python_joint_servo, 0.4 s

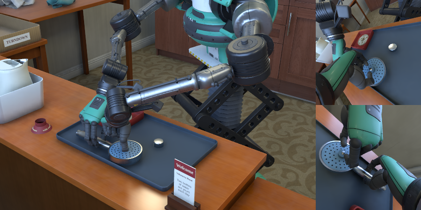R joints 73 -3 -86 68 37 -56 44, 527 194 26, 3 0 -100, 81 58 2, 19, tips 15 29 124, 21 64 125, 10 63 124, -11 42 56, -22 42 51. L joints 82 62 -91 82 124 -71 -92, 475 280 47, -1 -1 -100, 18 98 -1, 12, tips 18 -28 107, 18 -65 108, 6 -45 63, -10 -41 56, -22 -41 51. Torso joints 218. Base. Camera 726 1193 680, -32 -82 -47, -93 37 -1
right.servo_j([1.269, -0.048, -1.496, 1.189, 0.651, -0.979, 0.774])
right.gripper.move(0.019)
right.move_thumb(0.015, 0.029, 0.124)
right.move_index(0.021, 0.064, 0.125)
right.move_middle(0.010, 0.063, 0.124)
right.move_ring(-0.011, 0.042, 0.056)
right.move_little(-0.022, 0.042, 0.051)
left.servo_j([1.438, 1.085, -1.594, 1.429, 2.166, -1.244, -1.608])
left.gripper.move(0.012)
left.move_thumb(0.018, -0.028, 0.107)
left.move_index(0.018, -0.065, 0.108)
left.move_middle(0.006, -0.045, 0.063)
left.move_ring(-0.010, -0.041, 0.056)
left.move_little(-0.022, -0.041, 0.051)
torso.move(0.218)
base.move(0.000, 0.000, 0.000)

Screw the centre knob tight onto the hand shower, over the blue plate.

right.servo_j([1.255, -0.056, -1.507, 1.161, 0.650, -0.962, 0.767])
right.gripper.move(0.004)
right.move_thumb(0.022, 0.075, 0.097)
right.move_index(0.020, 0.039, 0.115)
right.move_middle(0.004, 0.041, 0.113)
right.move_ring(-0.011, 0.043, 0.056)
right.move_little(-0.022, 0.042, 0.050)
left.servo_j([1.468, 1.100, -1.570, 1.450, 2.163, -1.286, -1.572])
left.gripper.move(0.022)
left.move_thumb(0.017, -0.022, 0.106)
left.move_index(0.017, -0.072, 0.107)
left.move_middle(0.006, -0.044, 0.071)
left.move_ring(-0.010, -0.040, 0.060)
left.move_little(-0.021, -0.040, 0.057)
